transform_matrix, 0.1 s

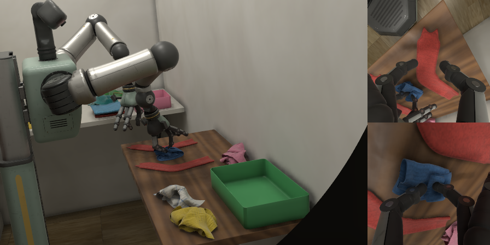R 455 12 34, 29 6 -96, 86 43 28, 8, tips 0 -12 143, 23 97 134, 0 14 146, -23 100 132. L 367 190 108, 0 -1 -100, 72 69 0, 36, tips 0 28 145, 23 -102 129, 0 -26 147, -23 -103 129. Base. Camera -3 -1859 686, 27 92 -27, 95 -30 -9
right matrix: -0.431 0.855 0.288 0.455 0.899 0.433 0.059 0.012 -0.074 0.285 -0.956 0.034; gripper: 0.008; thumb: 0.000 -0.012 0.143; index: 0.023 0.097 0.134; middle: 0.000 0.014 0.146; ring: -0.023 0.100 0.132
left matrix: -0.694 0.720 0.003 0.367 0.720 0.694 -0.007 0.190 -0.007 -0.003 -1.000 0.108; gripper: 0.036; thumb: 0.000 0.028 0.145; index: 0.023 -0.102 0.129; middle: 0.000 -0.026 0.147; ring: -0.023 -0.103 0.129
base: 0.000 0.000 0.000

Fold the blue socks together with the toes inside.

right matrix: -0.435 0.855 0.283 0.452 0.897 0.437 0.060 0.011 -0.073 0.280 -0.957 0.037; gripper: 0.026; thumb: 0.000 -0.024 0.146; index: 0.023 0.102 0.130; middle: 0.000 0.019 0.147; ring: -0.023 0.102 0.130
left thumb: 0.000 0.027 0.145; ring: -0.023 -0.102 0.130
